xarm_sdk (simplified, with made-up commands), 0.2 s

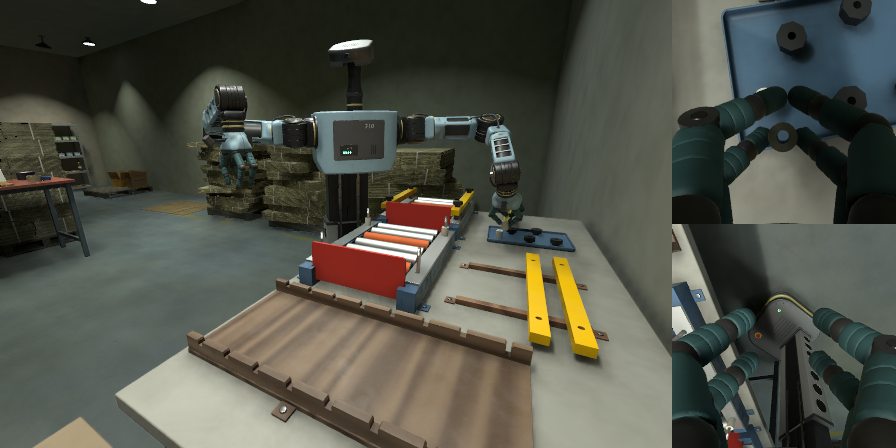R 332 -419 261, 0 0 -100, -78 -63 0, 39, tips 19 -28 131, 19 28 131, -19 28 131, -19 -28 131. L 350 475 80, -39 45 -80, 76 65 0, 0, tips 19 10 128, 19 -6 127, -19 -17 131, -19 15 131. Base. Camera 1243 -313 379, -94 18 -28, 20 98 -3
right.set_servo_cartesian([332.3, -418.8, 260.9, -179.9, -0.1, -50.9])
right.set_gripper_position(300)
right.move_thumb(18.8, -27.7, 131.1)
right.move_index(18.6, 28.0, 131.0)
right.move_middle(-18.6, 27.7, 131.1)
right.move_ring(-18.6, -27.9, 130.9)
left.set_servo_cartesian([349.6, 475.4, 80.2, 179.9, -36.7, 131.0])
left.set_gripper_position(0)
left.move_thumb(18.7, 10.3, 128.2)
left.move_index(18.6, -5.7, 126.8)
left.move_middle(-18.6, -16.9, 130.6)
left.move_ring(-18.6, 15.4, 130.6)
base.move(0.0, 0.0, 0.0)

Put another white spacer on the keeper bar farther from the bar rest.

right.set_servo_cartesian([332.2, -419.1, 260.8, -179.9, 0.0, -50.9])
right.set_gripper_position(299)
right.move_thumb(18.8, -27.7, 131.0)
right.move_index(18.6, 28.1, 131.0)
right.move_middle(-18.6, 27.6, 131.0)
right.move_ring(-18.6, -28.4, 130.8)
left.set_servo_cartesian([353.8, 440.6, 136.8, 179.9, -36.7, 123.4])
left.move_thumb(18.7, 9.9, 127.6)
left.move_index(18.6, -5.3, 126.6)
left.move_middle(-18.6, -4.2, 126.0)
left.move_ring(-18.6, 3.4, 125.7)
base.move(0.1, -0.2, 0.0)
